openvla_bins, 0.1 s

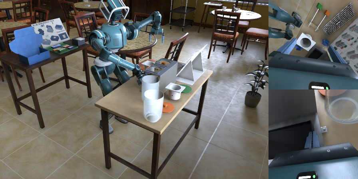R 128 -4 1905, 55 83 8, -56 45 -70, 2. L 213 -467 2159, -1 86 51, 97 12 -19, 110. Base. Camera 1009, 1 -86 -51

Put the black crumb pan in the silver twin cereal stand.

128 127 127 128 129 127 0 128 128 128 128 128 128 255 128 128 128
